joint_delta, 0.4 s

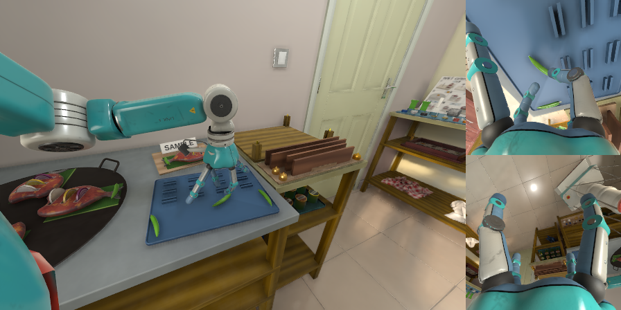R joints 91 102 -58 123 122 -104 -42, 301 -379 423, 0 0 -100, 0 100 0, 126, tips 0 -73 123, 72 0 123, 0 72 123, -72 0 123. L joints 27 47 -33 106 -126 99 126, 405 313 54, 0 1 -100, 12 99 1, 22, tips 0 18 123, 95 0 110, 0 -18 123, -93 0 111. Torso joints 528. Base. Head 40 27. Camera 146 59 331, 68 57 -45, 64 -77 0

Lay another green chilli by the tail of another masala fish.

Ri500500500 L494490500489488490525500t500500500i501500499m500500500r497500497 B500500500
